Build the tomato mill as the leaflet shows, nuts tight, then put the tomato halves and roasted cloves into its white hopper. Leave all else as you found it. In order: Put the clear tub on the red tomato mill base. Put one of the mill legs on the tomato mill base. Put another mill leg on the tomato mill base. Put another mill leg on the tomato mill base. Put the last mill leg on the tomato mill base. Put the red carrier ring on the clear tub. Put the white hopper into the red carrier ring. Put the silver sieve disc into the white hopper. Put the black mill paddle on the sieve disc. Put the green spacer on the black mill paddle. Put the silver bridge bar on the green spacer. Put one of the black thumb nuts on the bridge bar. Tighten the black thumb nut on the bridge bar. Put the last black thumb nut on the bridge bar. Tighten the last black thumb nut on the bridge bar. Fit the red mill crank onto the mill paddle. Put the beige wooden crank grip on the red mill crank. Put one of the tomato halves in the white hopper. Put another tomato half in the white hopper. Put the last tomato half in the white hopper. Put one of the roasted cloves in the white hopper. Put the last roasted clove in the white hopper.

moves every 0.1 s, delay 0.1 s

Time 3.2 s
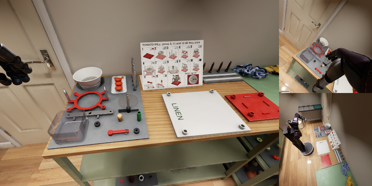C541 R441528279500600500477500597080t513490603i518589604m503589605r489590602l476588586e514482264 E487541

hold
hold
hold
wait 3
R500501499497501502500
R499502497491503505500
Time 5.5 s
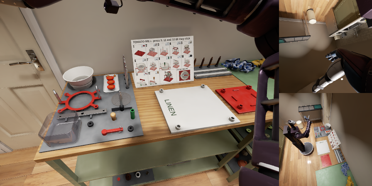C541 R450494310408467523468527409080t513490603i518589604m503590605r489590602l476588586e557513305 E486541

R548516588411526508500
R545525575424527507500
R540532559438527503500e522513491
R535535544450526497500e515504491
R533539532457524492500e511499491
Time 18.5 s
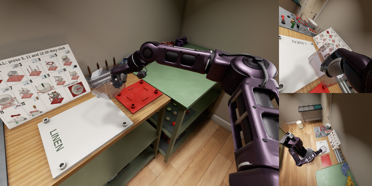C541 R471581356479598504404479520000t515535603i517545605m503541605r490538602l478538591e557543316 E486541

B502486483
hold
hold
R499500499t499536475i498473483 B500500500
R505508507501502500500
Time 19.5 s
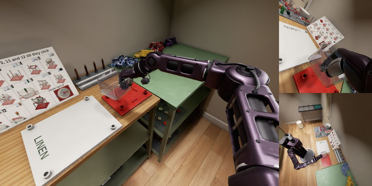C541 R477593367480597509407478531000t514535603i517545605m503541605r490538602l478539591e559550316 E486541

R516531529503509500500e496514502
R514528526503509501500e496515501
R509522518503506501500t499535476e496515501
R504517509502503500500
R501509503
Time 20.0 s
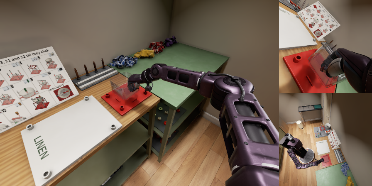C541 R484609381481597515413476542000t514535603i517545605m503541605r490538602l478539591e556560317 E486541

R500504500501501500500
hold
hold
hold
R499500500501501501500
R499502501501503501500t498535476
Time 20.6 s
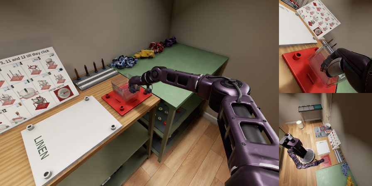C541 R485611382481597516413476543000t514535603i517545605m503541605r490538602l478539591e556561317 E486541

R500507500
R499511499500501501500
R499513499
R499512499t499527485i498478488m501491495r500497499
R500507498t498510496i500492497m500497498r500499500
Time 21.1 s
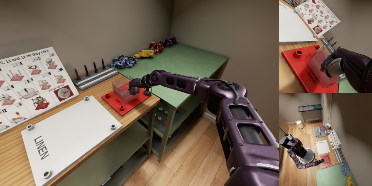C541 R484615383480597516414475545000t514535603i517545605m503541605r490539602l478539591e556564317 E486541

Rt500499500i500501500m500501500r500501500l500501500
R499500499t500497500i500503500m499503500r500504500l500503500
Rt499496500i500505500m500505500r500506500l500504500
Rt498483500i500517499m500521499r500519500l499524501
Rt498479500i500517500m500518500r499521500
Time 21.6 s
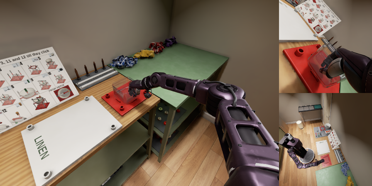C541 R485617383480597516415475545002t515531604i518548605m503544605r489541602l478541591e555565317 E486541

Rt499486500i500512500m500514500r500516500l500518500
Rt499496500i500504500r500509500
Rl500503499
Ri500499500
hold
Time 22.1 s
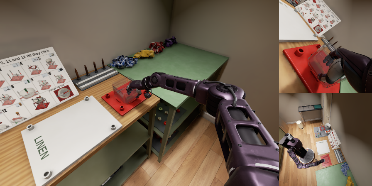C541 R485617383480597517415475545034t512516604i518563605m503562605r489563602l477564592e556565317 E486541

hold
R499488499
R499476499
R499465499
R499461498t500503500i500497500m500497500r500497500l500497500e504475501
R499464498t501511498i500494499e504477500
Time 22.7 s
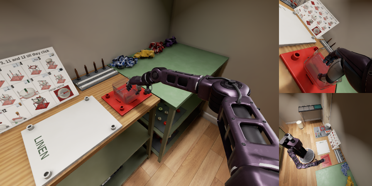C541 R484607383480597517415474545033t512516604i518562605m503562605r489563602l477564592e557557317 E486541

R500473499t500503500i500498500
R499484499t501514497i500493498m501497499
Rt500497501i500501500m501500500
Rt500496501
Ri500504501m500501501
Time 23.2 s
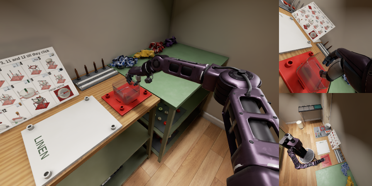C541 R484597383480597517415475545020t513525603i518557604m504559604r489560602l477562592e558553317 E486541

Ri500502501
Rt500495501i500505502m500502501r500499500
Rt500487502i501514502m500509501r501489494l501495499
Rt500478500i502523500m501520501r502476479l504481491
Rt500475498i502523498m501526500r502474462l506473476
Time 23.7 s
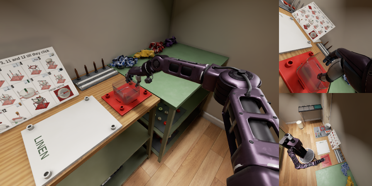C541 R484597383480597517415475545049t513509606i519572607m504568606r490548596l478555590e558554317 E486541

Rt500481498i501516498m501522499r502485464l505476465
Rt500489498i500508498r501496476l502490468
Ri500503499r500500491l501498483
Rl500500495
Rr500501496l500500497
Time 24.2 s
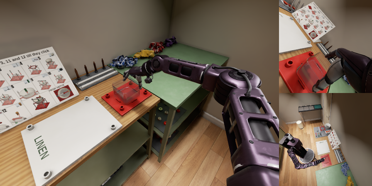C541 R484597383480597517415475545080t512489603i520586605m505590605r492533557l482532551e558554317 E486541

Rr500500498l500500498
hold
Rr500500499l500500499
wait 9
B501503503
B503510513
B506521528
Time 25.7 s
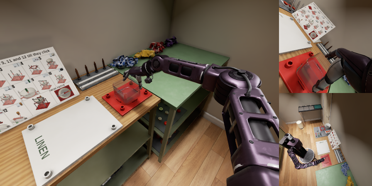C541 R484597383480596517415474545080t512489603i520587605m505590605r492533556l482532550e556554317 E486541

B509532542
B512542554
B514549564
B514554570
B514557574
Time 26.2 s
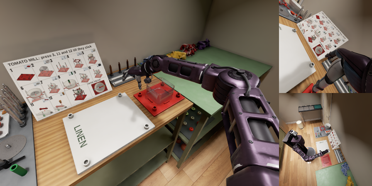C541 R484597382480597516414475545080t512489603i520588605m505590605r492533556l482532550e557553317 E486541

B514557574
B514555571
B514551566
B512543556
B509534545
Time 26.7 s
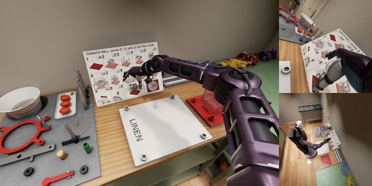C541 R485597382480597516414475545080t512489603i520588605m505590605r492533556l482532550e563553315 E486541

B507524531
B504513517
hold
hold
hold
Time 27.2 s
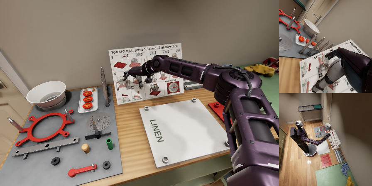C541 R485597382480597517415475545080t512489603i520588605m505590605r492533556l482532550e558553317 E486541

hold
hold
hold
hold
hold
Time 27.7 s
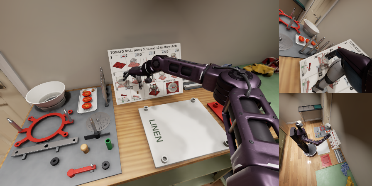C541 R484597383480597517415475545080t512489603i520588605m505590605r492533556l482532550e558554317 E486541

hold
hold
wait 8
R488493496498503498500t500517502i500488501m500488500
R475486494497506497500
R464479492495508495500t500515501i500489500m500489500
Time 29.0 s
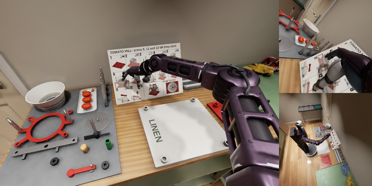C541 R480595381483597515416477549066t512501605i520578606m505581606r492533556l482532550e554550318 E486541

R458476490494510494500t500509500i500492499m501489500
R456474490494511494500t500509500i500491500m501488500e457469503
R457475490494511495500t500512500i500489500m500488500e454472500
R456480490494511494500i500489500m500488500e450479497
R457488490494510494500t501510498i500495499m500495499r500500499e448488496
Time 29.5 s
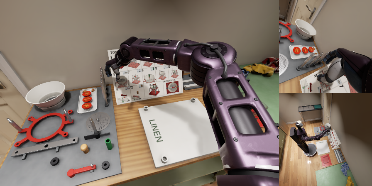C541 R458583377495600505426493567036t512516605i520564606m505565606r492533556l482532550e531535319 E486541

R467498492495507496500t500503500i500495500m500496500r500501500
R479504494497505497500t501513497i500493499m500493498r500501499
R491505497t502525491i499485497m499486496r500500498l500500498
Rt500498500i501500500m500499500r500500501l500501500
R499500499i500505501r500500501l500500501
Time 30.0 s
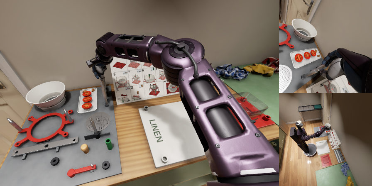C541 R448584374500600500431500572003t514536600i519551604m505552603r492534554l482533549e519535318 E486541

Rl500500501
hold
Ri500501500
R500502499
R499512499t500499500
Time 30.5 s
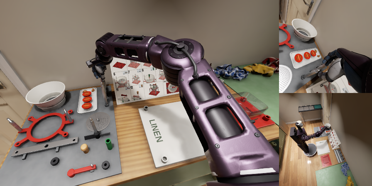C541 R448584374500600500431500572027t513520604i520560605m505559605r492534555l482533550e518535318 E486541

R498523499
R498530498
R499533498
R500529499
R500522499
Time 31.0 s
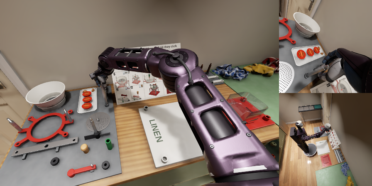C541 R448599374500600500431500572028t513519604i520560605m505559605r492534555l482533550e518543320 E486541

R499513499e497504500
R499505498
hold
hold
hold
Rt500504500i500495500m500495500
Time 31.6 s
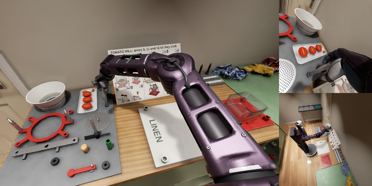C541 R448603374500600500431500572028t513519604i520560605m505559605r492534555l482533550e518544320 E486541

hold
R499499499t500504500i500495500
Rt500504500i500495500m500495500
Ri500495500m500495500
Rt500503500i500495500m500495500
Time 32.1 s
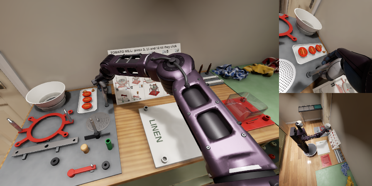C541 R448603374500600500431500572015t513525604i520552606m505552605r492534555l482533550e518544320 E486541

Rt500503500i500494500m500495500
Rt500504500i500495500m500495500
Rt500504500i500494500m500495500
Rt500499500i500499499m500497500
Rt500506498i499496498m500498498
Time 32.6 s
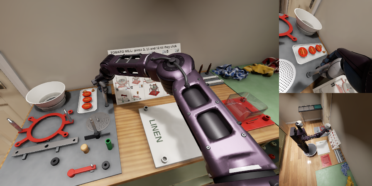C541 R448602374500600500431500572008t513526605i520547606m505546606r492534555l482533550e518544320 E486541

Rt501513496i499495497m499496497r500500498l501500498
R500494499t502518494i499493497m499495496
R500483499t502516495r500500497
R500470499500501500500i498492497m500494497l501500498
R501460498t501513495m500493497r500500498
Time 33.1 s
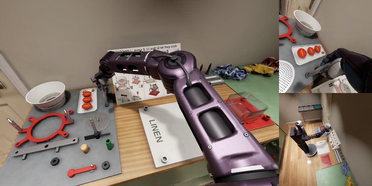C541 R448596374500600500431500573005t513528604i521547605m505547605r492534553l483533548e518541319 E486541

R511458502500504500500r500500498l500500498
R528465507500510500500
R542476511500514500500r500500498l500500498e527477496
R550485513500517500500
R552491514500518500500r500500498l500501498
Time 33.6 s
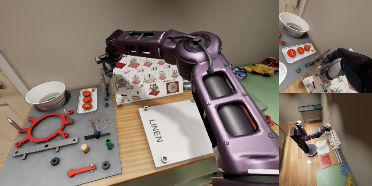C541 R464580379499600500446499584005t513528604i520547605m505546605r492534550l482533545e529530317 E486541

R552495514500518499500
R545497512500516499500
R535498509500513500500t501513496r500501498l500501499
R522499505500508500500e510495497
R509499501e503497499
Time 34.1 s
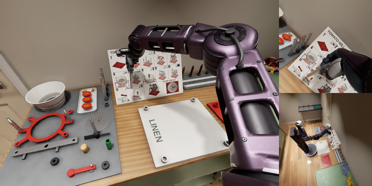C541 R485579385499600500470500595005t513528604i520547605m505546605r492534548l482534543e541527316 E486541

Re500499500
Rr499501499l500501500
R499499499
B499497497
B498487487
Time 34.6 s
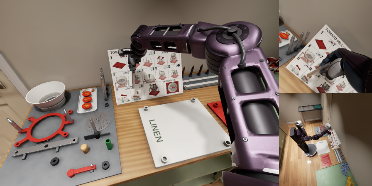C541 R486579385500600500470500595005t513528604i520547605m505546605r491535547l482535543e542527316 E486541

B496473473
B494461461
B492452453
B490448448
B490448447
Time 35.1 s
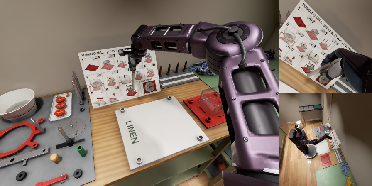C541 R486579385500600500470500595005t513528604i520547605m505546605r491535547l482535543e541526315 E486541

B491453453
B493461461
B496474473
B498488487
R494499499500500499500
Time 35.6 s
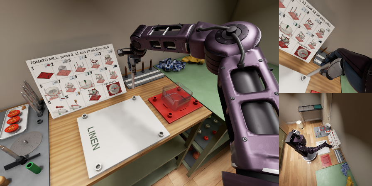C541 R485579385499600500470500595005t513528604i520547605m505546605r491535547l482535543e539527316 E486541

hold
hold
hold
hold
hold
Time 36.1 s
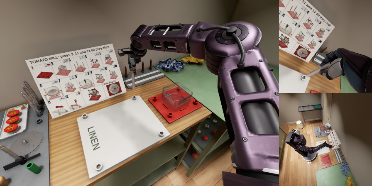C541 R486579385500600500470500595005t513528604i520547605m505546605r491535547l482535543e541527316 E486541

R498499498
hold
hold
hold
R502498499500501500500
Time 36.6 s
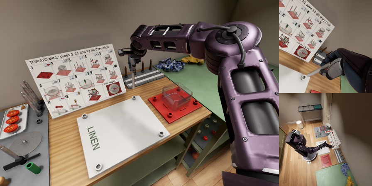C541 R486579385500600500470500595005t513528604i520547605m505546605r491535547l482535543e541527316 E486541

R506497501500502500500
R513496503500505500500
R519495504501507500500
R526495506501509500500
R533494509501512499500e515503498
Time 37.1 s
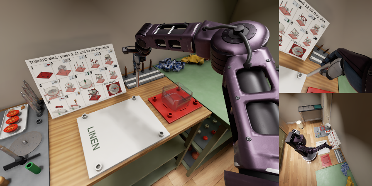C541 R494577388500600501480499598005t513528604i520546605m505546605r491535547l482535543e545526315 E486541

R540494511501514499500
R545495512501515500500
R548495513501517500500
R549495514501518499500
R549497514501517499500
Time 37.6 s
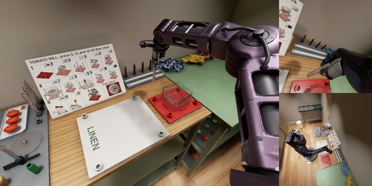C541 R518575395500600502509498600005t513528604i520547605m505546605r491535547l482535543e553528314 E486541

R549499513501517499500
R550499514501518499500
R549499513501517500500
R544499512501515500500
R538499510501514499500
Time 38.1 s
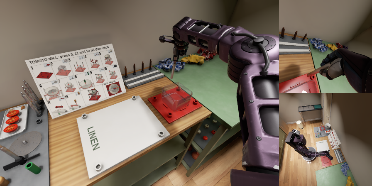C541 R545575403501600503539497592005t513528604i520547605m505546605r491535547l482535543e555533315 E486541

R529501508501511499500
R521505505501508499500
R513514503501505499500
R507524501500503499500
R503526500
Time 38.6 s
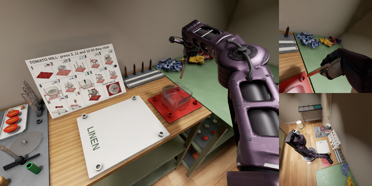C541 R556582406502600503551496586005t513528604i520547605m505546605r491535547l482535543e553539317 E486541

R500521500
R499514499501500500500
R499510498
R499509498
R500509498
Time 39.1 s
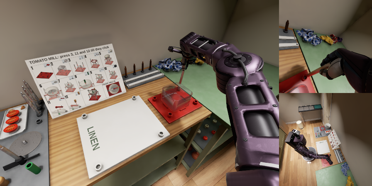C541 R556590407502600503551496586005t513528604i520547605m505546605r491535547l482535543e554543317 E486541

R499508499
R499508498
R499505498
hold
hold
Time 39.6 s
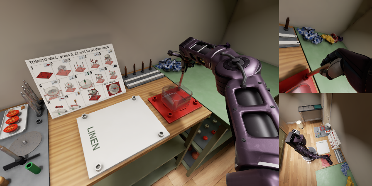C541 R556594407503600503551496586005t513528604i520547605m505546605r491535547l482535543e554545317 E486541

hold
hold
hold
R498498498
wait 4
R499499499499500500500
hold
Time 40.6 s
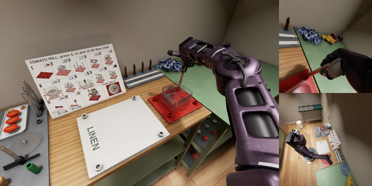C541 R556594407502600503551496586005t513528604i520547605m505546605r491535547l482535543e554545318 E486541

Rt501514495i497491497m500494497r500501500
R499502498500500499500
R499506498
R499509498
R499509498
